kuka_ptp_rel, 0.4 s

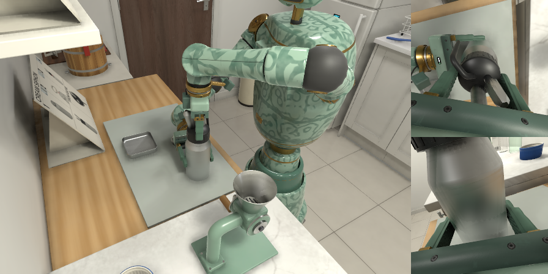R joints 53 -2 -60 68 -88 48 -82, 473 224 75, -5 98 -18, 100 5 0, 78. L joints -42 139 55 106 -91 92 14, 472 221 204, 0 1 -100, 20 98 0, 68. Torso joints 302. Base. Camera 632 846 694, -22 -74 -63, -97 26 3

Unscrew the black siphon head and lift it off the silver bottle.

R: PTP_REL {A1 0.00, A2 0.05, A3 0.00, A4 0.12, A5 -0.05, A6 -0.02, A7 0.10}
R: GRIP(68.2)
L: PTP_REL {A1 -0.08, A2 0.08, A3 0.48, A4 0.05, A5 -0.13, A6 0.46, A7 39.40}
L: GRIP(58.4)
